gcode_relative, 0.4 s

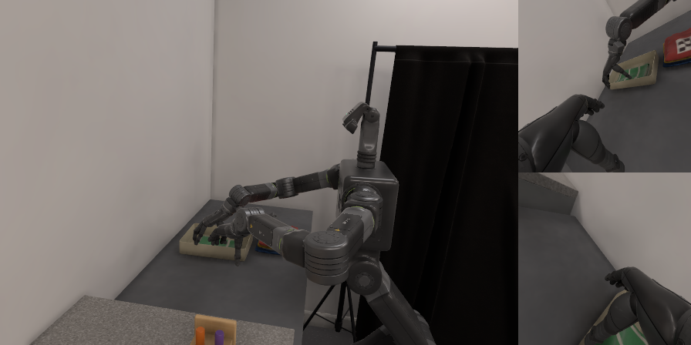R 561 -36 99, 6 3 -100, 90 43 7, 96, tips 15 -12 123, 21 106 124, 4 106 125, -13 107 122, -27 101 104. L 430 203 192, 15 -15 -98, -68 70 -21, 96, tips 15 12 123, 21 -105 124, 4 -106 125, -12 -106 122, -28 -104 102. Base. Camera 178 1270 760, 15 -96 -26, -98 -17 6

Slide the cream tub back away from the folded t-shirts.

T1 G91 G1 X0.6 Y2.5 Z-34.5 A0.2 B0.0 C-5.6 S95.9
T2 G91 G1 X-1.2 Y1.3 Z0.4 A0.1 B0.0 C0.9 S96.0
